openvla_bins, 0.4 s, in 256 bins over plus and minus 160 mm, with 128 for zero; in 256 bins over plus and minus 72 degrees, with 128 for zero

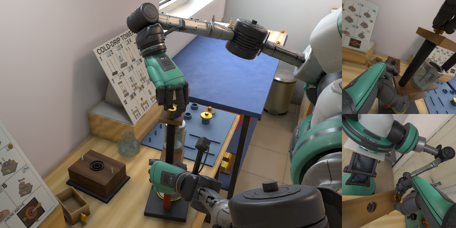R 1 -12 753, -5 83 55, 62 46 -64, 19, tips 15 30 125, 24 64 126, 6 64 126, -10 40 66, -21 39 60. L -7 137 847, 11 -1 99, 99 12 -11, 35, tips 15 -11 124, 16 -77 125, 6 -45 62, -10 -43 56, -22 -42 51. Base. Camera 1565, 4 -83 -55

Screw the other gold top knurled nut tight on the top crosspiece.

128 129 128 126 159 148 6 128 131 126 127 124 127 128 125 127 128 128 126 129 129 125 128 128 128 128 128 128 53 128 128 128 128 128 128 128 128 128 128 128 128 128 128 128 128 128 128
